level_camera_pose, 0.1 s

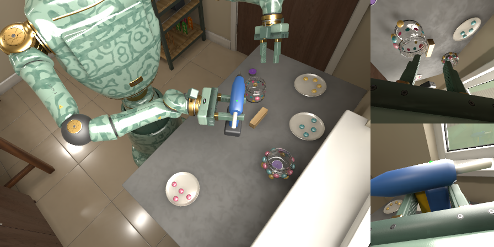R 72 589 399, 98 0 -20, -20 -1 -98, 50. L 212 667 659, -6 76 -65, 67 -45 -59, 44. Base. Camera 1625, -13 84 52, 99 16 0
R518647350598500480480499402050 L553667415494576435567455441044 B500500500

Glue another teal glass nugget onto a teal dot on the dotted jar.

R518647350598500480480499402048 L559665403503578437530439426044
